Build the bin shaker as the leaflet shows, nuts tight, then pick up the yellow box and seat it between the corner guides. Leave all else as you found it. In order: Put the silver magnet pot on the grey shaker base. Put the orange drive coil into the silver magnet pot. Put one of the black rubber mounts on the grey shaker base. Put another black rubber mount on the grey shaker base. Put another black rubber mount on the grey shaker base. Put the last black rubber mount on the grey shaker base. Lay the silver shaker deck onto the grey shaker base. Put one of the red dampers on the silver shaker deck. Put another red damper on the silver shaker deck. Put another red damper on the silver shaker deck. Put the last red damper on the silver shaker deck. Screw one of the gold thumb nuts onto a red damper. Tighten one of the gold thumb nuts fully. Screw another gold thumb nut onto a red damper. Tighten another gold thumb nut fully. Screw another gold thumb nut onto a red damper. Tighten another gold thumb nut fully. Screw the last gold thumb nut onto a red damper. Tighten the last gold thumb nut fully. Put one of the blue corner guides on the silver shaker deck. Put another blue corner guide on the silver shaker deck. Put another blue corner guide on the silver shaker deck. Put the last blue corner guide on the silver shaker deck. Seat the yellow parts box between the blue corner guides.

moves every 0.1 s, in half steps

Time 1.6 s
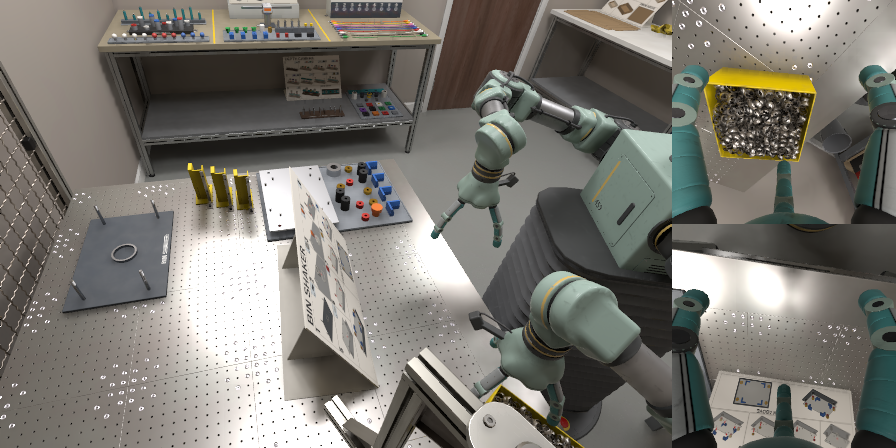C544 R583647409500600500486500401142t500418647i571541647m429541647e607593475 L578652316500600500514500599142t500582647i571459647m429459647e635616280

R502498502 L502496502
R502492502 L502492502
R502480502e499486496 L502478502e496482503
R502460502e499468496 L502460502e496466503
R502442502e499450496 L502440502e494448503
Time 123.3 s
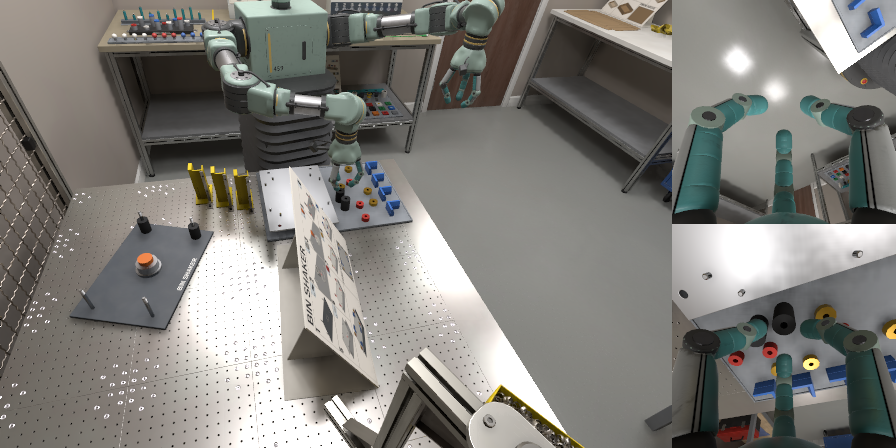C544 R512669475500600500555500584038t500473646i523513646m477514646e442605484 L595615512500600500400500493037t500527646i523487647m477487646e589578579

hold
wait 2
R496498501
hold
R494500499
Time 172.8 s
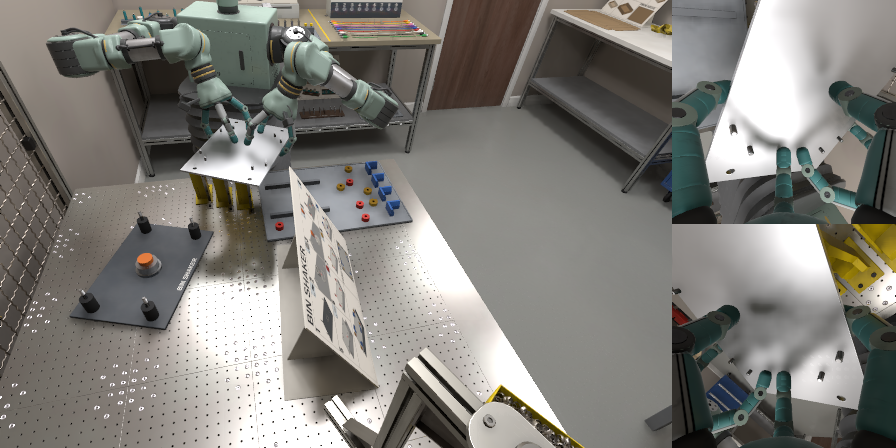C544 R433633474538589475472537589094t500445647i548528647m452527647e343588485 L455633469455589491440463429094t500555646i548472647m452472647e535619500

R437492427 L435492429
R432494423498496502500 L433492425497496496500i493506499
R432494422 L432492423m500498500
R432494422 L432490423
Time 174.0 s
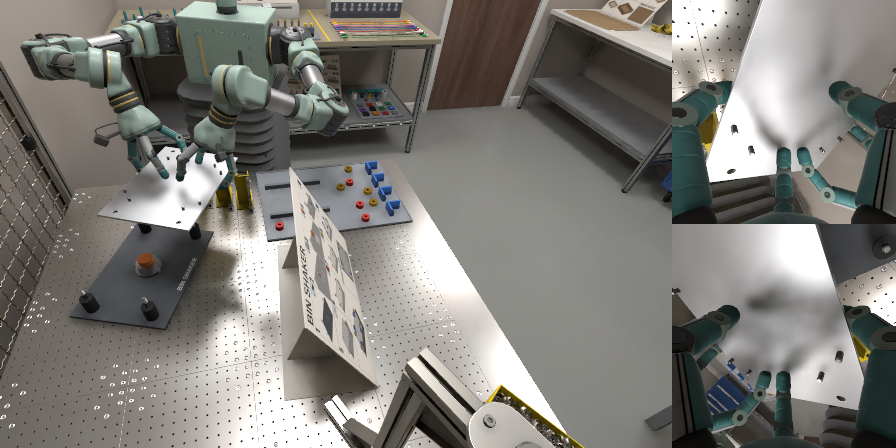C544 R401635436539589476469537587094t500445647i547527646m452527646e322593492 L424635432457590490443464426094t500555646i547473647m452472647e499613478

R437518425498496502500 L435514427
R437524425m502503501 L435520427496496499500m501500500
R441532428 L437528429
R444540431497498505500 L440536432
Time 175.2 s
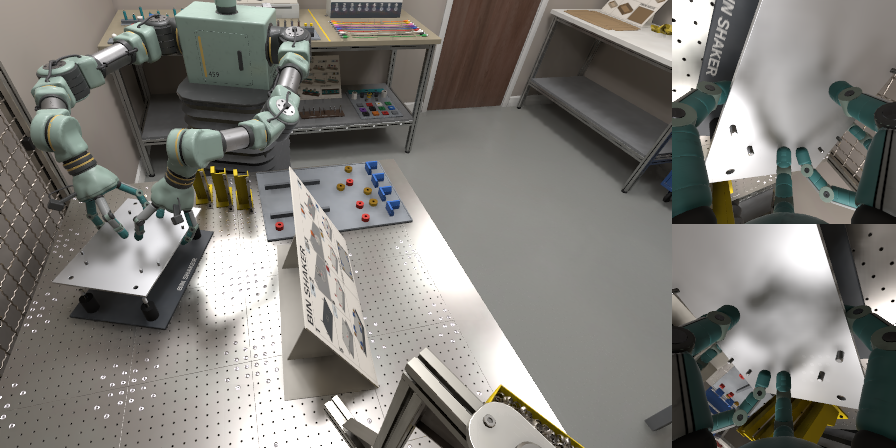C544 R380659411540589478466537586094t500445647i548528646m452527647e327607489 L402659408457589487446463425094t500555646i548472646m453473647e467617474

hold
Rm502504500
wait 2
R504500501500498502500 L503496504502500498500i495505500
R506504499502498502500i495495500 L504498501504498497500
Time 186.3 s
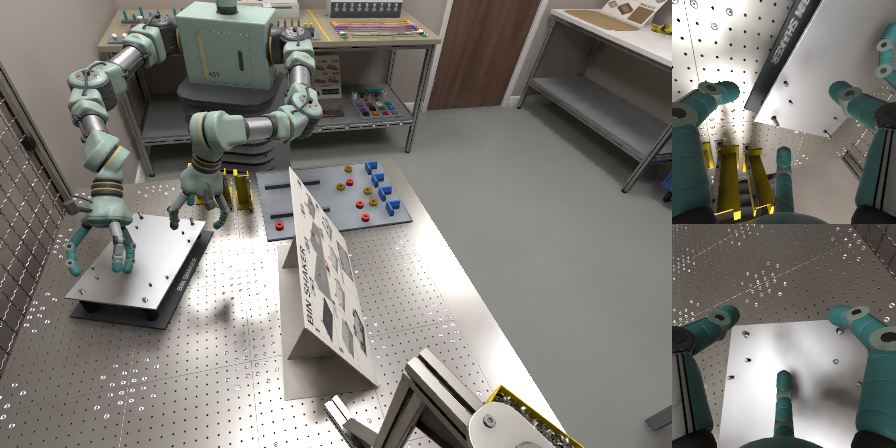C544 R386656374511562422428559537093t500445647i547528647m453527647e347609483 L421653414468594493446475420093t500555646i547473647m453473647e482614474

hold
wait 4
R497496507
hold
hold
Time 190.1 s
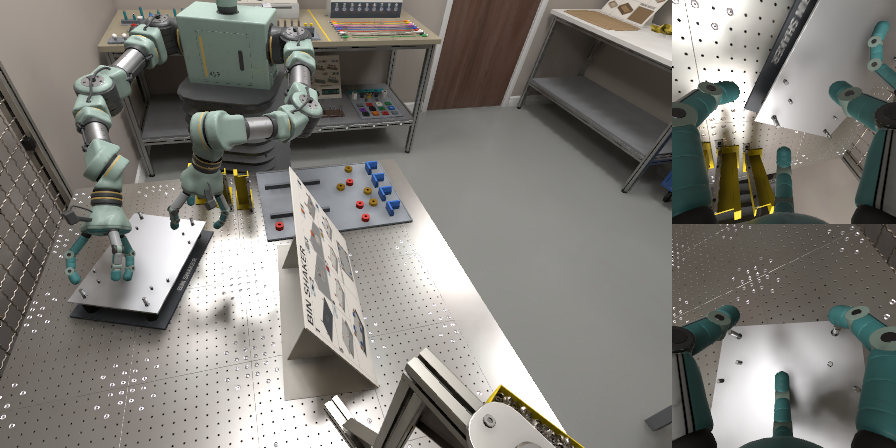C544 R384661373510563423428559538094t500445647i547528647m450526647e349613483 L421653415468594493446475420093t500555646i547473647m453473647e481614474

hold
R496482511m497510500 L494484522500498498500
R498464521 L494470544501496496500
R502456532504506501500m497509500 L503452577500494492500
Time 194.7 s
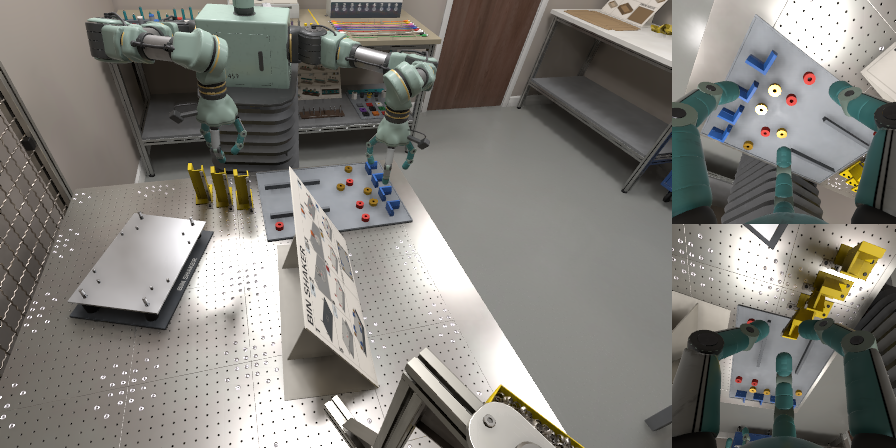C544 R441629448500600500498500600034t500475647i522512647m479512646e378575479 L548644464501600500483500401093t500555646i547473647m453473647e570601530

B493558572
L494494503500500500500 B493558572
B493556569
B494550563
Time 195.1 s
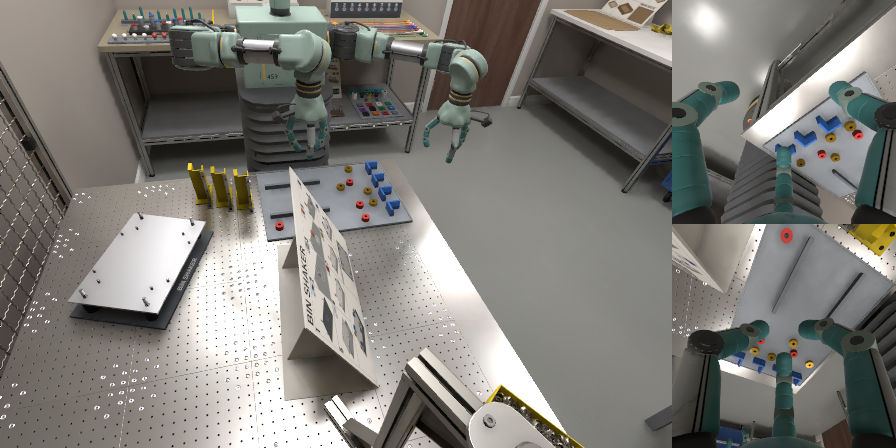C544 R493629458500600500477500597034t500475647i522512647m479512646e423575474 L593644495500600500504500400093t500555646i547473647m453473647e601601564

R492498502 B495542553
B497532540
B498520525
B499508510
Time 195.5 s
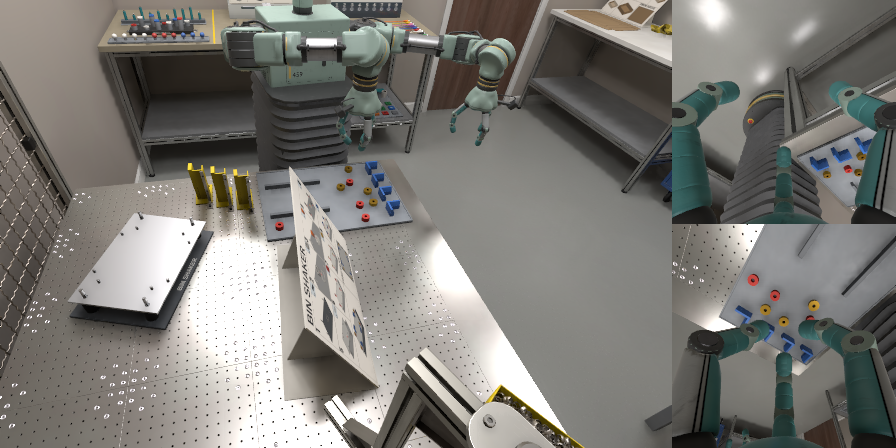C544 R521628469499600500465500594034t500475647i522512647m479512646e449576476 L617644518500600499516499401093t500555646i547473647m453473647e616601586

hold
hold
L500498502
hold
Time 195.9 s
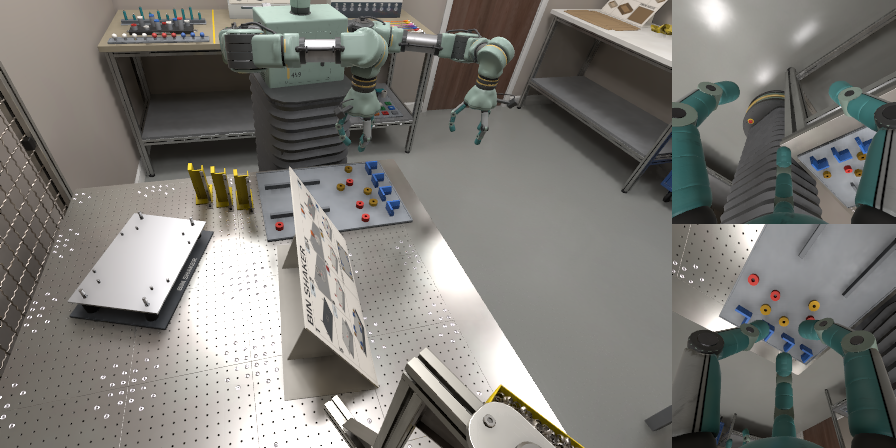C544 R520629468500600500465500594034t500475647i522512647m479512646e450576476 L615644518501600500516500401093t500555646i547473647m453473647e616601587

hold
hold
hold
hold
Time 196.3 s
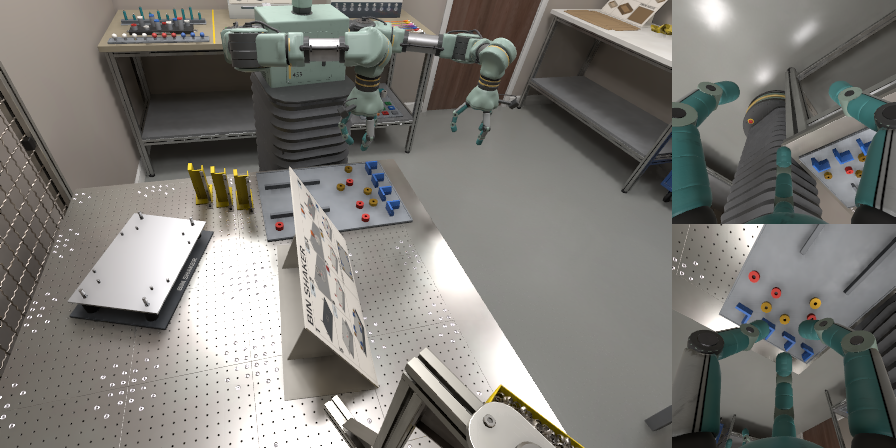C544 R521629469500600500465500594034t500475647i522512647m479512646e451576476 L617644519500600500516500401093t500555646i547473647m453473647e616601587

hold
hold
hold
R498510519
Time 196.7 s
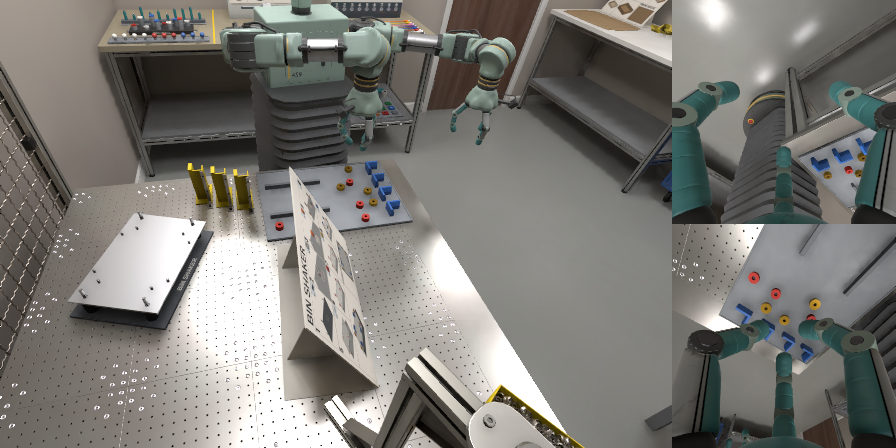C544 R521629469500600500465500594034t500475647i522512647m479512646e451576476 L616644518501600500516500401093t500555646i547473647m453473647e616601587

R495528536
R494560552
R493588560500498500500
R496610562
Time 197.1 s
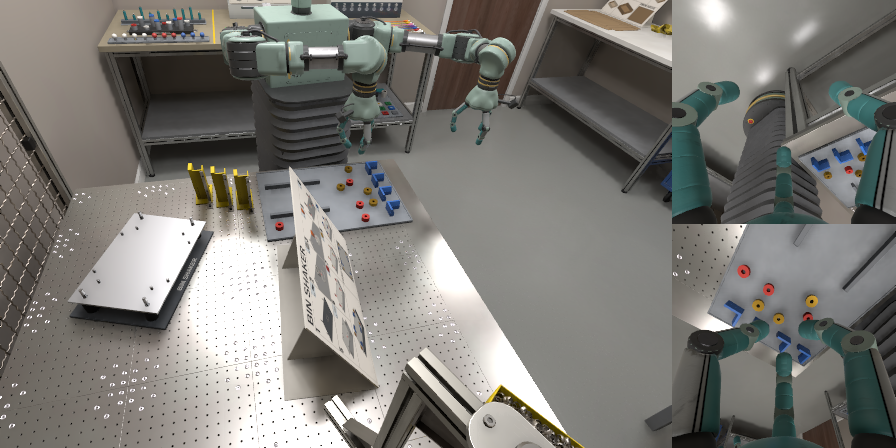C544 R521637475500600500465500594034t500475647i522512647m479512646e450581475 L616644518501600500516500401093t500555646i547473647m453473647e616601587

R495620560
R495622558
R495622558500498498500
R495620560 L496496501
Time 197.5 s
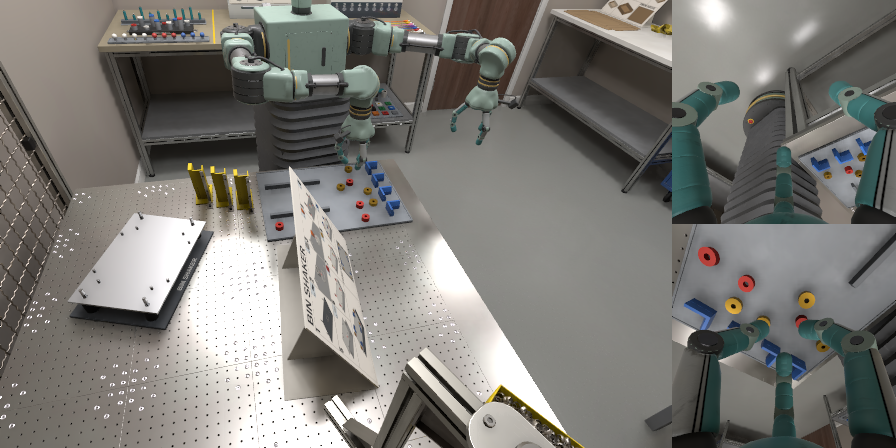C544 R521657485500600499464500593034t500475647i522512647m479512646e451595473 L616644518501600500516500401093t500555646i547473647m453473647e616601587

R495612560
R496590554
R497562545
R496534529
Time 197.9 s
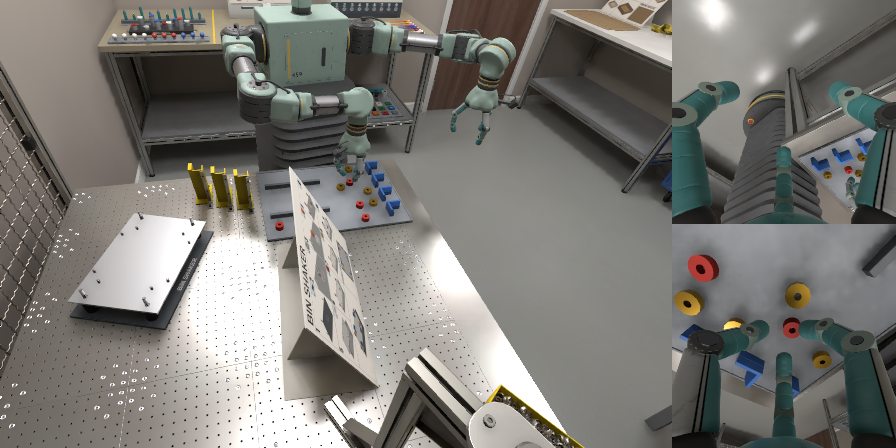C544 R521674494500600499464501593034t500475647i522512647m479512646e454607473 L616644518501600500516500401093t500555646i547473647m453473647e616601587

hold
hold
R498498502502498500500
R498498500
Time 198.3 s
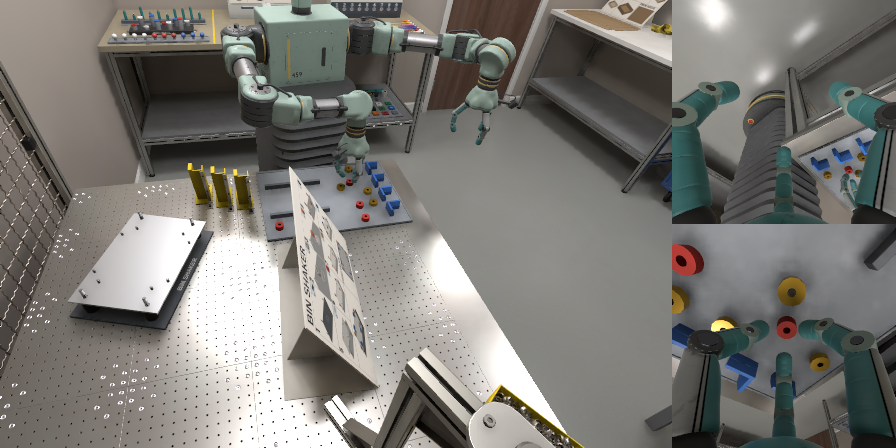C544 R520676496500600500463501593034t500475647i522512647m479512646e454608473 L616644518501600500516500401093t500555646i547473647m453473647e616601587

hold
R496498501500500500500
R496506503
R495520507
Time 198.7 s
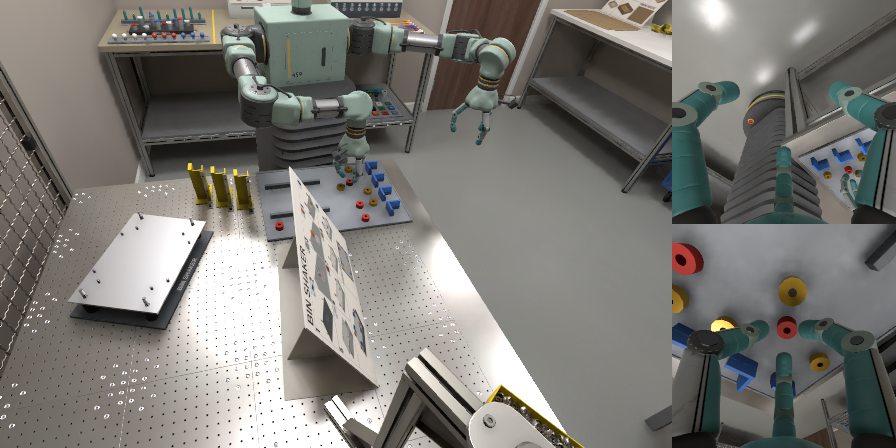C544 R520676496500600500463500593034t500475647i522512647m479512646e454609473 L616644518501600500516500401093t500555646i547473647m453473647e616601587

R494532509
R495534507
R496526503
hold
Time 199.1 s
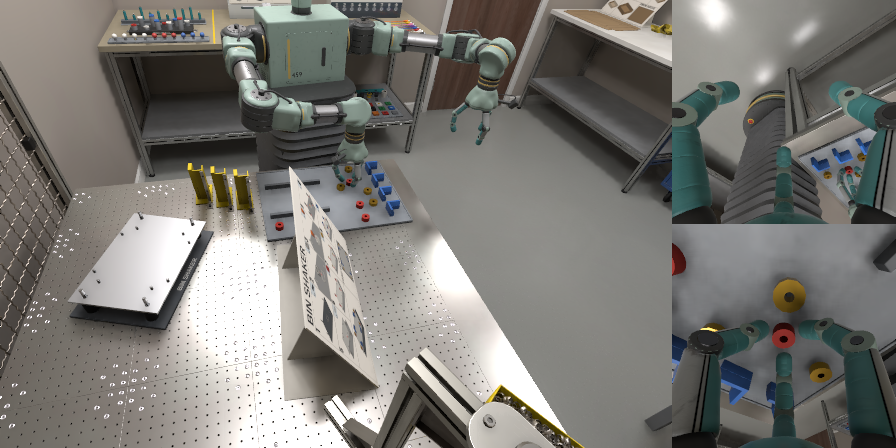C544 R520682497500600500463500593034t500475647i522512647m479512646e454612474 L616644518501600500516500401093t500555646i547473647m453473647e616601587

hold
hold
Rt500509500i493496500m507496500
Rt500502499i498499499m502499499
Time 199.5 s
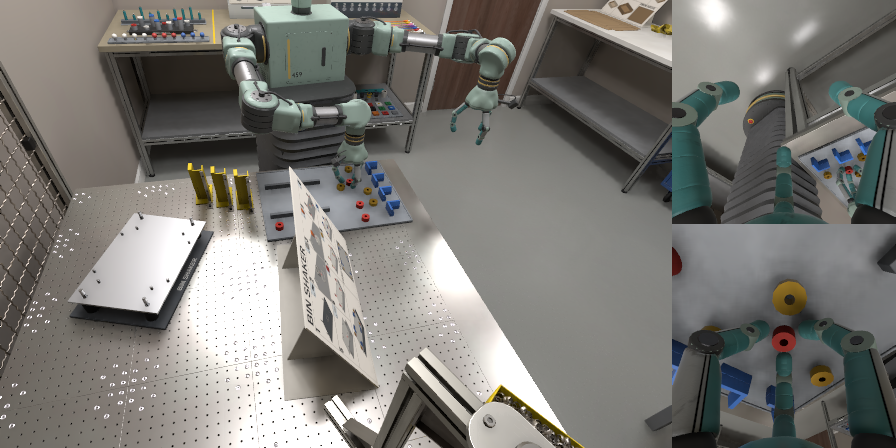C544 R520683497500600500463500593030t500477647i520512647m480512647e454613474 L616644518501600500516500401093t500555646i547473647m453473647e616601587

Rt500506498i492495497m508496497
Rt500505500i496498500m504498500
Rt500503501i498499501m502499501
Rt500500499i499499500m501499500
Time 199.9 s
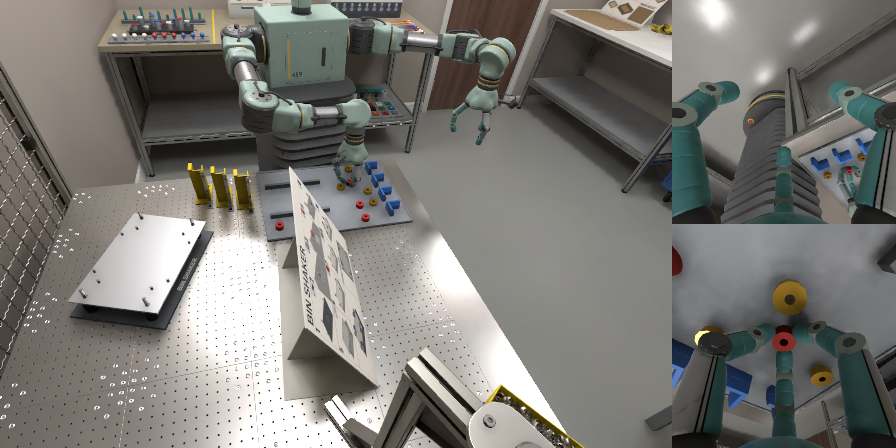C544 R520682496500600500463500593021t500482647i516509647m484510646e454613474 L616644518501600500516500401093t500555646i547473647m453473647e616601587

R496500503t500505496i492495495m507495495
Rt500510494i486492491m513492492
Rt500511495m513493492
hold
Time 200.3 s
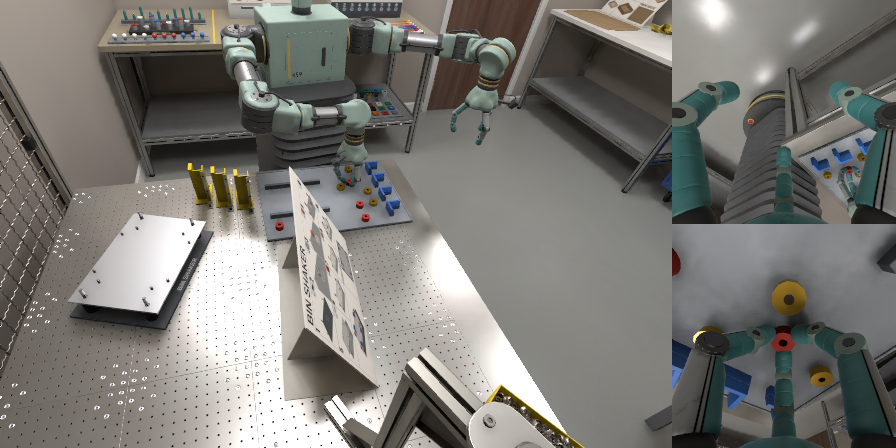C544 R520683497500600500463500593018t500482645i514508645m485508645e454613474 L616644518501600500516500401093t500555646i547473647m453473647e616601587

Ri488493494
Rm512494494
hold
hold
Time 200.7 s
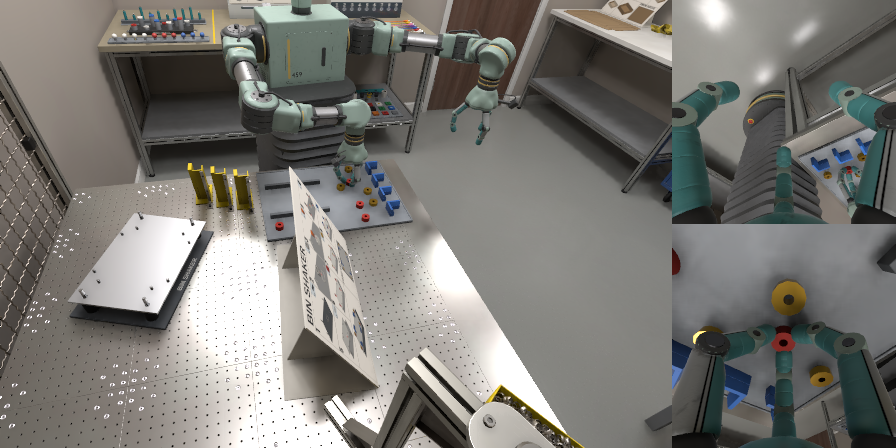C544 R520683497500600500463500593018t500482645i514508645m485508645e454613474 L616644518501600500516500401093t500555646i547473647m453473647e616601587

R494472499
R489444496
R471410487
R451394479
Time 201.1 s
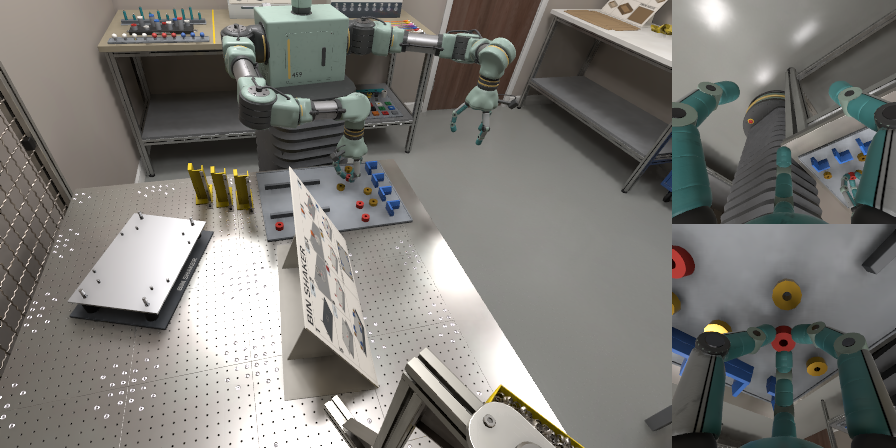C544 R519676496500600500463500593018t500482645i514508645m485509645e452608473 L616644518501600500516500401093t500555646i547473647m453473647e616601587

R427388469e424434478
R409396461e406438479
R394408455
R386420449
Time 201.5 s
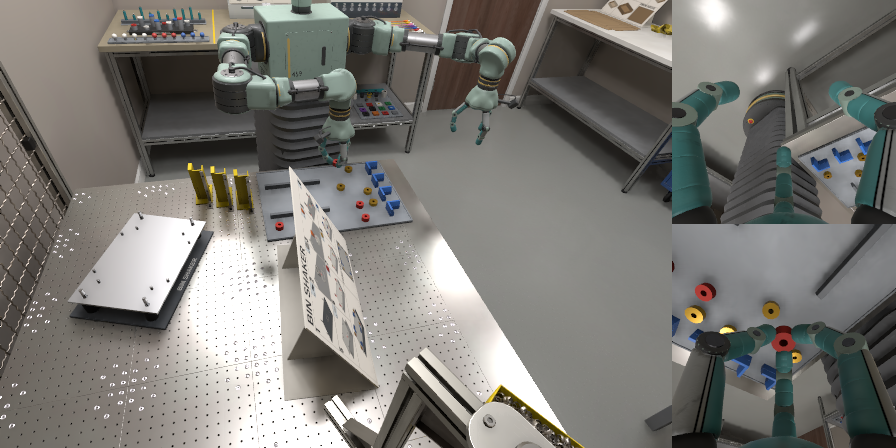C544 R505658490501600500463500593018t500482645i514508645m485509645e437597470 L616644518501600500516500401093t500555646i547473647m453473647e616601587

R380432448
R378440446
R373448445
R371454444
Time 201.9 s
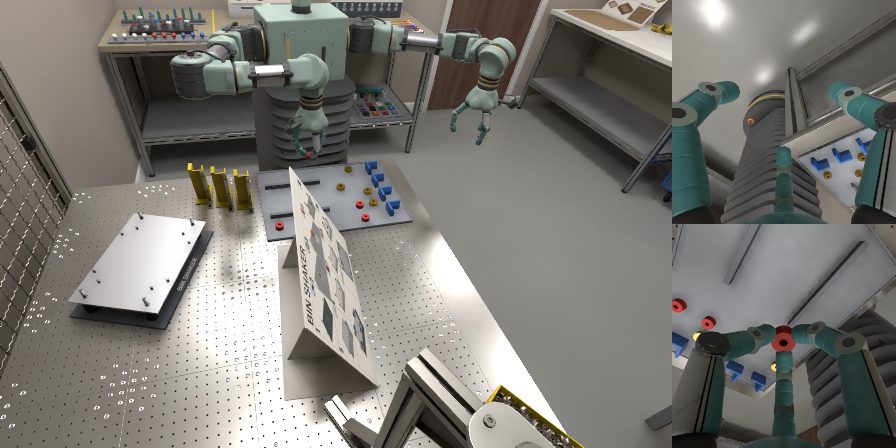C544 R485648481501600500463500593018t500482645i514508645m485509645e415590470 L616644518501600500516500401093t500555646i547473647m453473647e616601587

R369462442
R369466442
R366472440
R366476440
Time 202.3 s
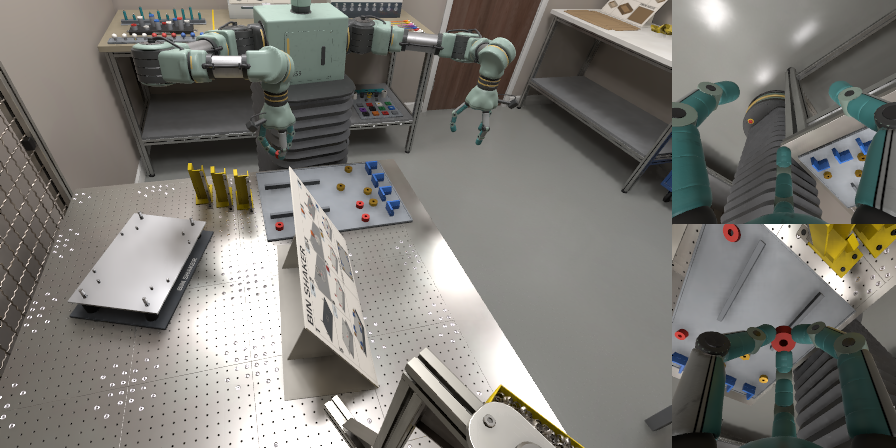C544 R463642472501600500463500593018t500482645i514508645m485509645e393586476 L616644518501600500516500401093t500555646i547473647m453473647e616601587

R366480440
R366484440
R366488440
R366492440
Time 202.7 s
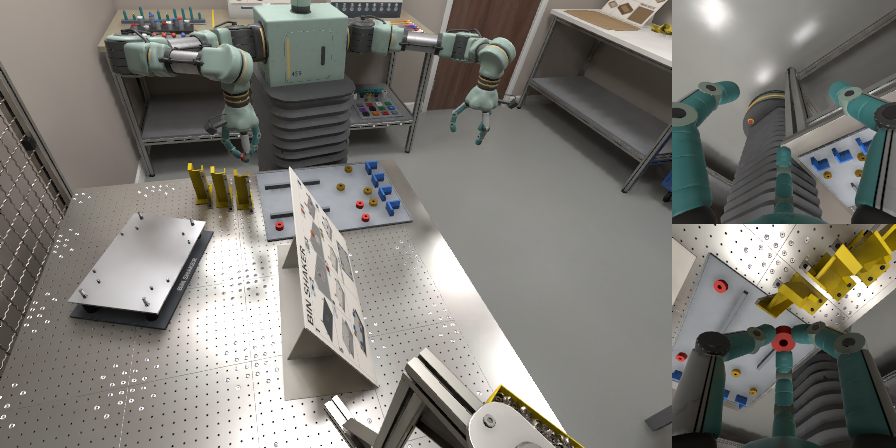C544 R441640462501600500463500593018t500482645i514508645m485508645e374586486 L616644518501600500516500401093t500555646i547473647m453473647e616601587

R366496440
R366498440
R366504440
R366508440
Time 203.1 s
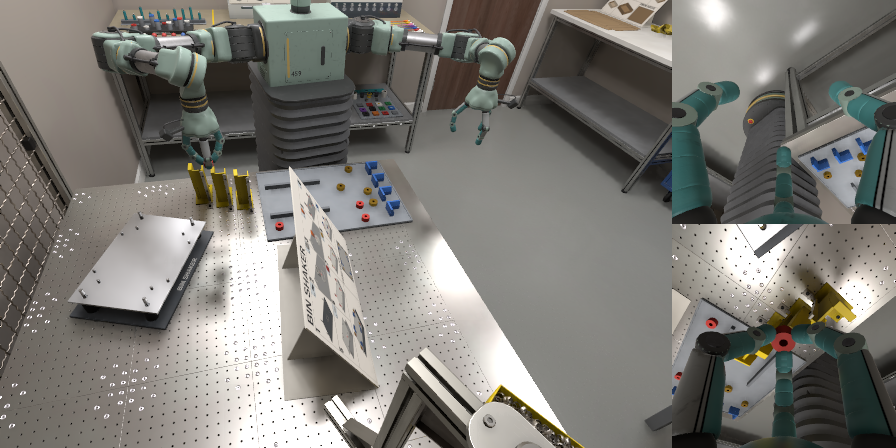C544 R419640452501600500463500593018t500482645i514508645m485509645e363588495 L616644518501600500516500401093t500555646i547473647m453473647e616601587

R367516442t500509496i488492492m513494493
R369522442
R371530444
R373540443
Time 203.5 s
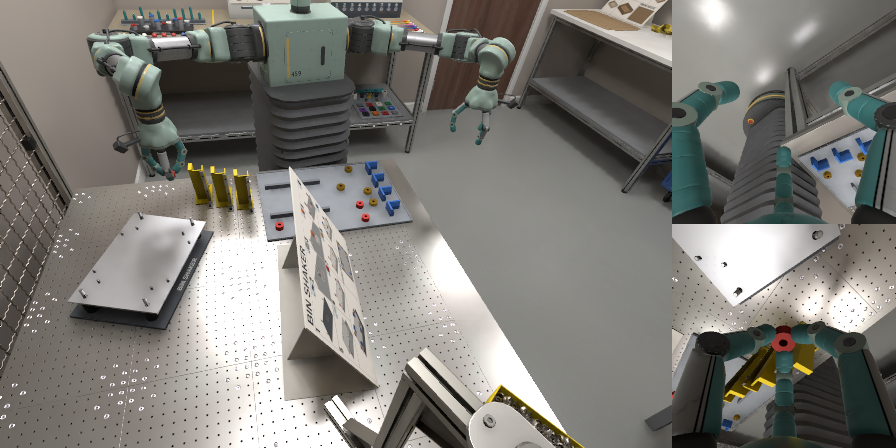C544 R399643443501600501463500593018t500482645i515508644m486509645e357591500 L616644518501600500516500401093t500555646i547473647m453473647e616601587

R382556448
R396570455
R427572469
R456564482
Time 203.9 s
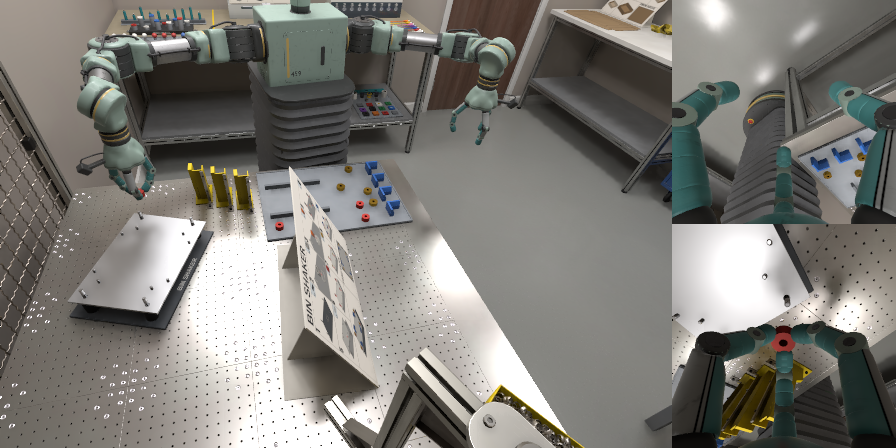C544 R380653435501600501463499593018t500482645i515508644m486509645e356595501 L616644518501600500516500401093t500555646i547473647m453473647e616601587

R480540494
R494518499
hold
R500498502498502500500i487493494
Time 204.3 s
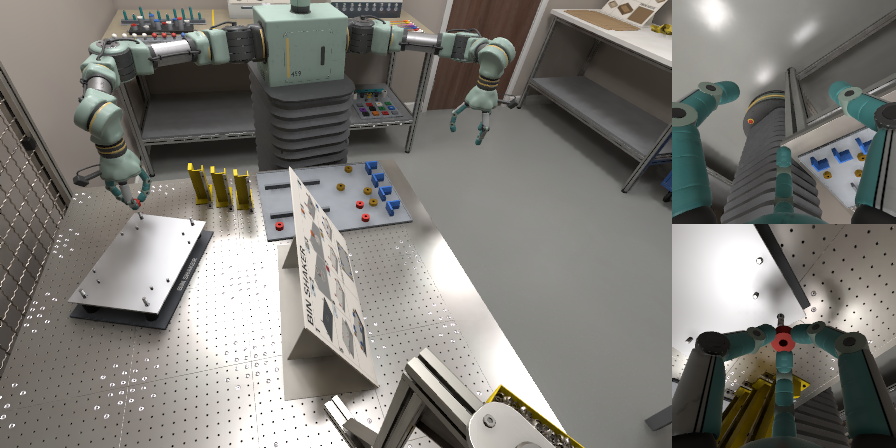C544 R376660433500600500463500593018t500482645i515508644m486509645e356597501 L616644518501600500516500401093t500555646i547473647m453473647e616601587

hold
hold
hold
R502510502498500500500
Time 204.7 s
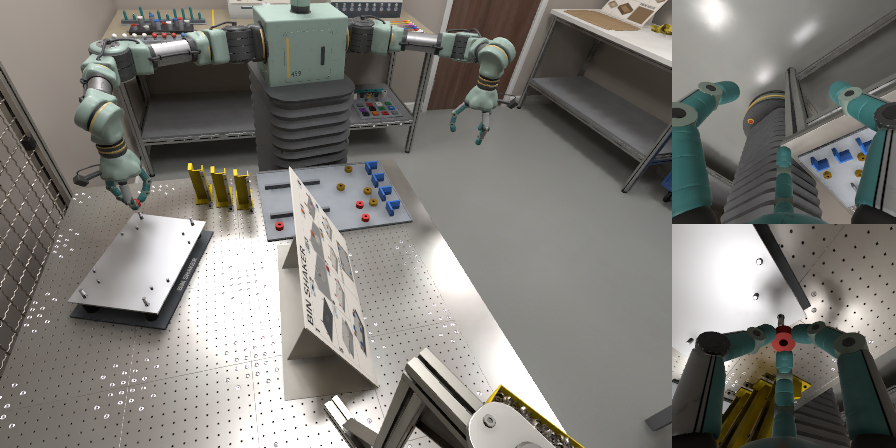C544 R376660433500600500464500593018t500482645i515508645m486509645e356597501 L616644518501600500516500401093t500555646i547473647m453473647e616601587

R506522499
R506530499498500500500
R504528499
R500528502
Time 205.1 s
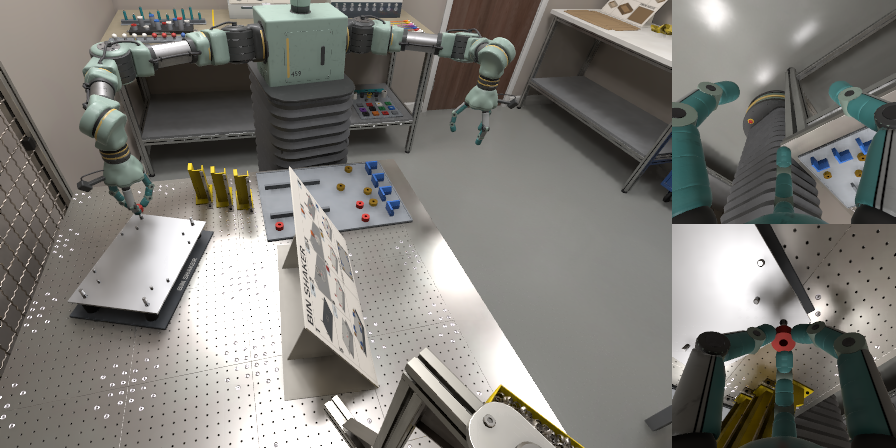C544 R377664432500600499464501593018t500482645i515508645m486509645e356598500 L616644518501600500516500401093t500555646i547473647m453473647e616601587

R500530502
R500530502
R500524502
R500514502
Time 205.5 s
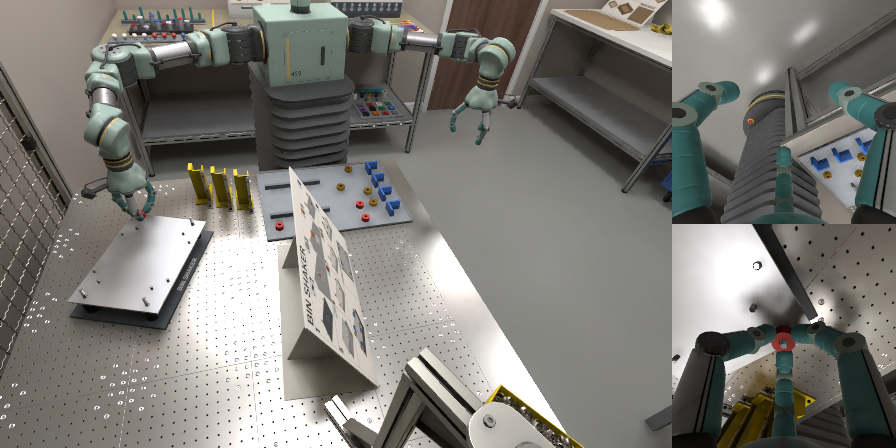C544 R377670432500600499464501593018t500482645i515508645m486509645e356600500 L616644518501600500516500401093t500555646i547473647m453473647e616601587

hold
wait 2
Ri487493493m512493494
hold
R503496504
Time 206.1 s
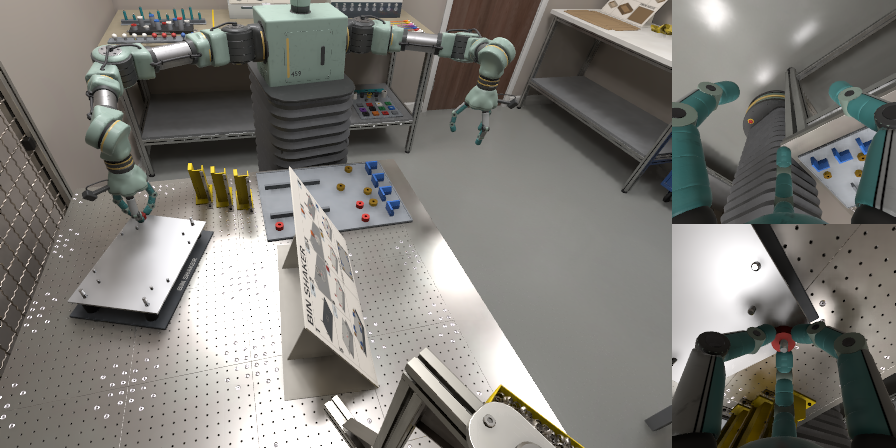C544 R377671432500600499464501593018t500482645i515508645m486509645e356600500 L616644518501600500516500401093t500555646i547473647m453473647e616601587

hold
hold
hold
Rt500505498i493496497m506496497
Rt500501500i499500500m501500500
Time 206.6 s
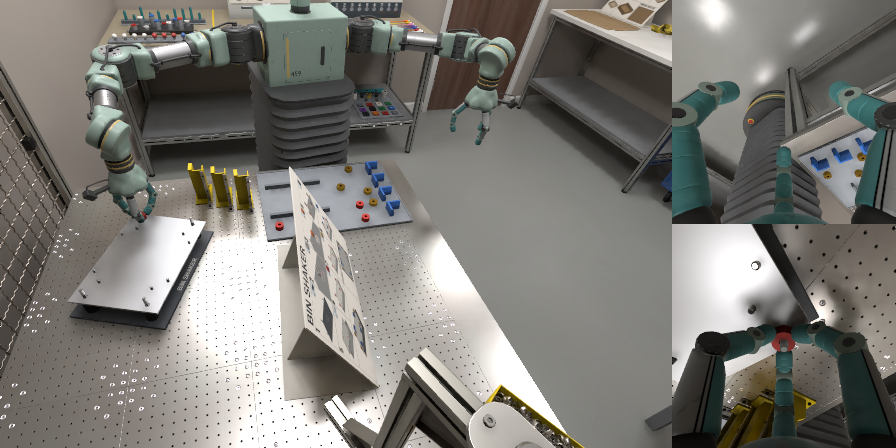C544 R377670433500600499464501593018t500482645i515508645m486509645e356600500 L616644518501600500516500401093t500555646i547473647m453473647e616601587

Rt500499500i501501500m499501500
Rt500497500i502501500m498501500
hold
R500498502
hold
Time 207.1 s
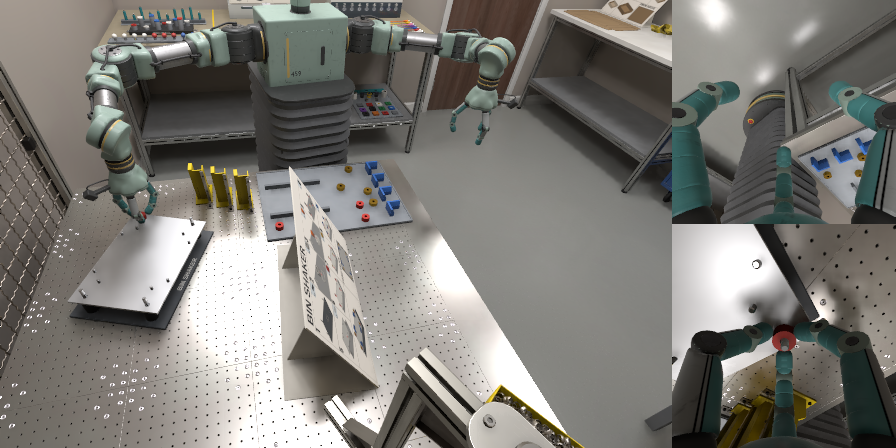C544 R377670433500600499464501593024t500479646i518510646m484510645e356600500 L616644518501600500516500401093t500555646i547473647m453473647e616601587

hold
R500484502i500500499
R503460504
R518430507
R544408516500498500500i501501500m499501500
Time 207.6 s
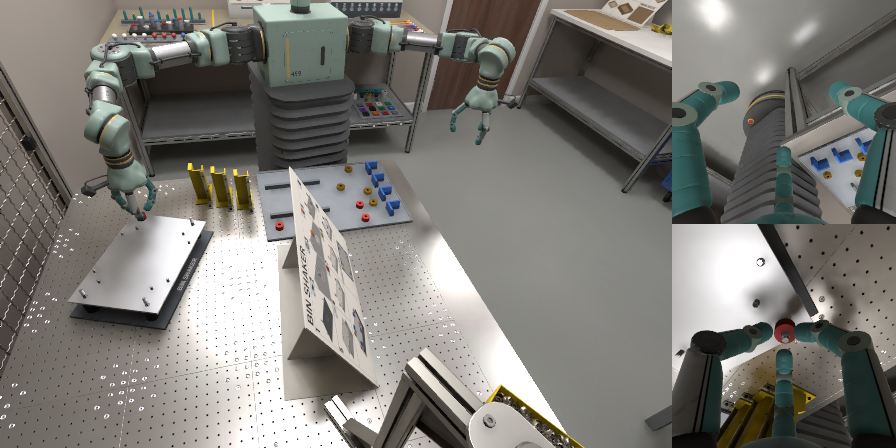C544 R378666433500600499464501593024t500479646i518510645m484510645e356599500 L616644518501600500516500401093t500555646i547473647m453473647e616601587

R576402524t500498500i503502501m497502501e513460491
R602410531t500497500m496502501e521462482
R619424534500498502500t500497501i503502501m496502501
R629438536
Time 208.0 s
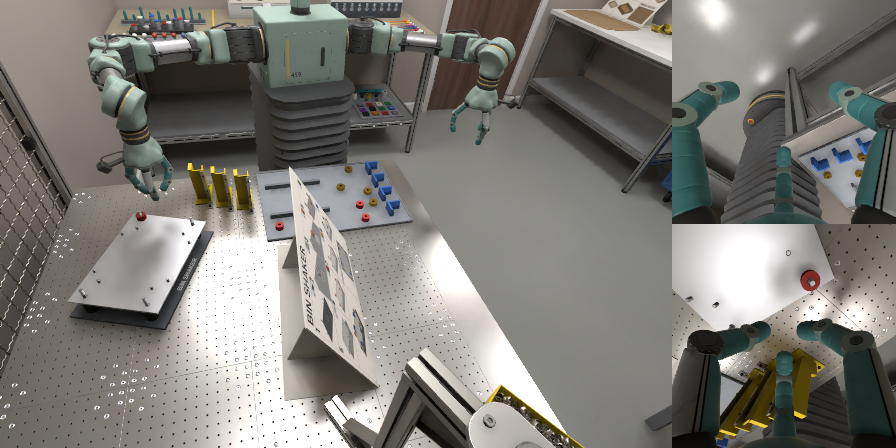C544 R390652436500600498463501593030t500477646i520511646m481511646e358593499 L616644518501600500516500401093t500555646i547473647m453473647e616601587

R634450537500498500500i501501501
R636460539
R638466540502496498500
R638472540
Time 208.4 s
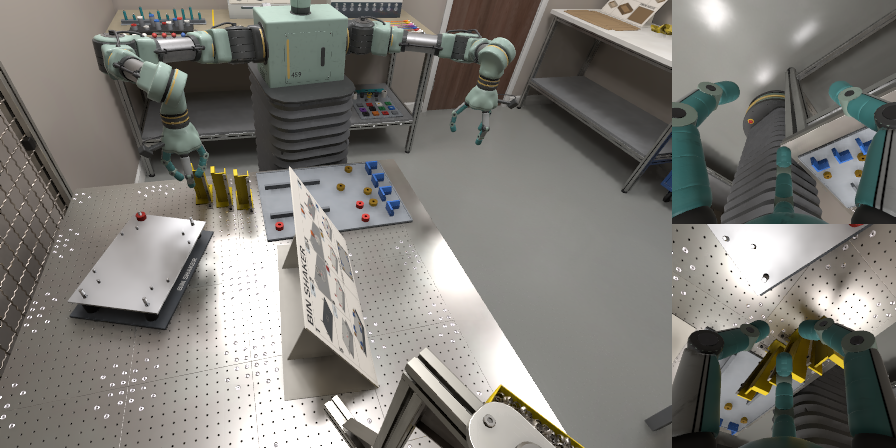C544 R415644442500600498462501592033t500475647i522512647m479512646e365589492 L616644518501600500516500401093t500555646i547473647m453473647e616601587

R640476540
R640482540500498500500
R641488542500498500500
R640492540500496500500e600482448
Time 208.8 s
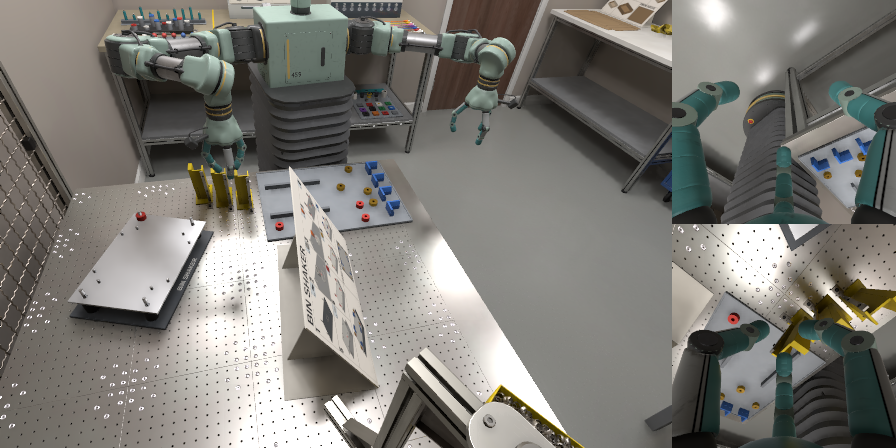C544 R439641448499600499460501592033t500475647i522512647m479512646e378586484 L616644518501600500516500401093t500555646i547473647m453473647e616601587

R640496540
R640498540
R640504540502498498500
R640508540502498498500
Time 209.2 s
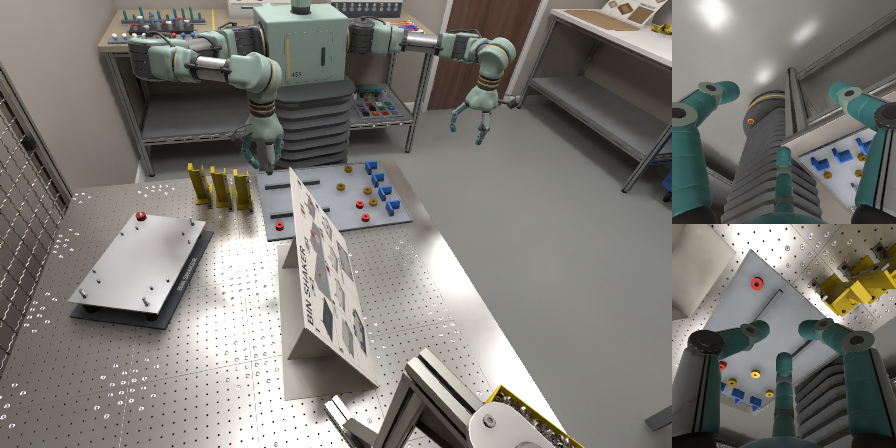C544 R463641454499600499459501591033t500475647i522512647m479512646e396584475 L616644518501600500516500401093t500555646i547473647m453473647e616601587

R640514540502496498500
R640518540
R638524538
R636530539500498498500
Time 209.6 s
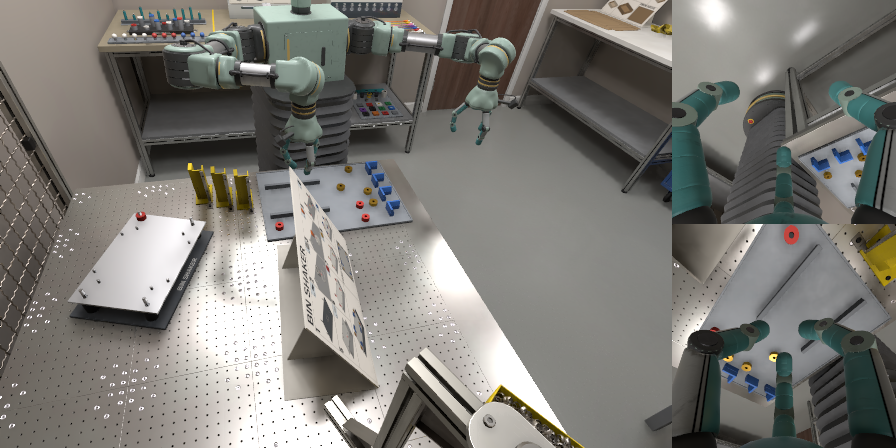C544 R484643459500600500457500590033t500475647i522512647m479512646e417585471 L616644518501600500516500401093t500555646i547473647m453473647e616601587

R632538538
R630546538500496498500
R625560535
R619572534
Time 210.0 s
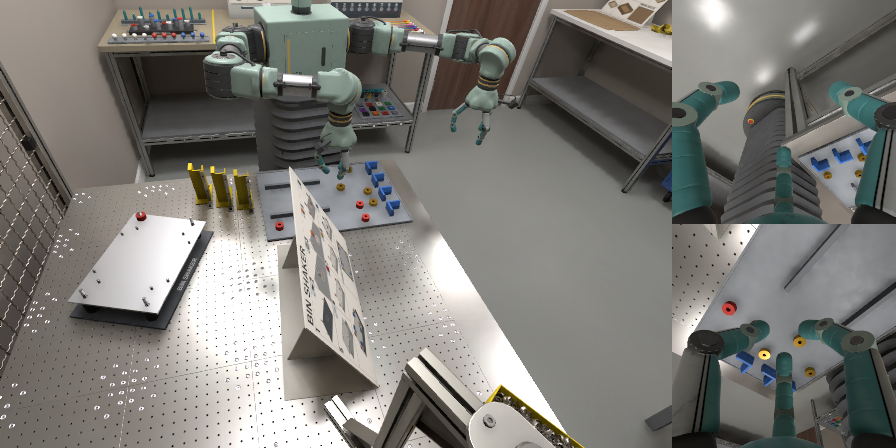C544 R509651465500600500456500590033t500475647i522512647m479512646e439590470 L616644518501600500516500401093t500555646i547473647m453473647e616601587

R603588529
R587602526500498498500
R561602519
R535590512
